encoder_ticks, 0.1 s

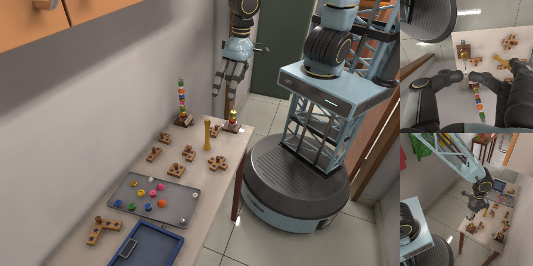R joints -6 0 -20 137 4 40 -42, 451 -87 903, 6 3 -100, 90 42 6, 9, tips 0 -18 158, 30 101 173, 0 15 160, -30 100 174. Torso joints 349. Base. Camera 1022 551 1357, -42 -65 -63, -84 55 -1
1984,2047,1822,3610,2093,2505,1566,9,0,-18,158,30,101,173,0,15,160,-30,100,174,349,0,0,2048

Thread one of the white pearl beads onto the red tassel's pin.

1987,2068,1821,3622,2108,2474,1550,0,0,-15,157,30,101,173,0,10,158,-30,100,174,349,0,0,2048
